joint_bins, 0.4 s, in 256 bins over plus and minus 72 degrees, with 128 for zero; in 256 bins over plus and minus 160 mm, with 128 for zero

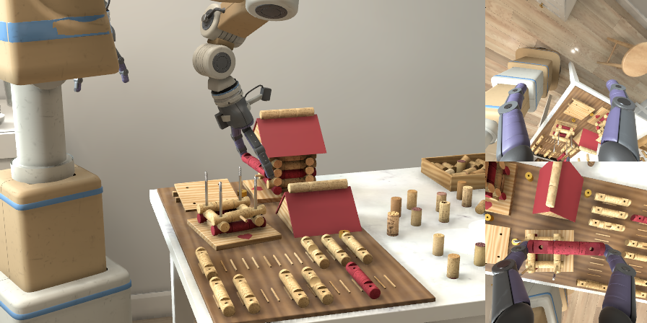R joints 78 32 -114 116 -70 -44 -82, 360 -253 176, 36 -9 -93, -25 -97 0, 113, tips 0 -65 147, 0 65 147. L joints 107 46 -123 128 -66 -3 -3, 299 301 270, 0 0 -100, 98 17 0, 126, tips 0 75 146, 0 -74 147. Torso joints 645. Base. Camera -611 -1517 658, 57 77 -29, 80 -60 -1

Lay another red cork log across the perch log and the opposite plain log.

134 102 118 117 131 135 142 199 128 128 128 128 128 128 128 128 128 128 128 128 128 255 128 128 128 128 128 128 128 128 128 128
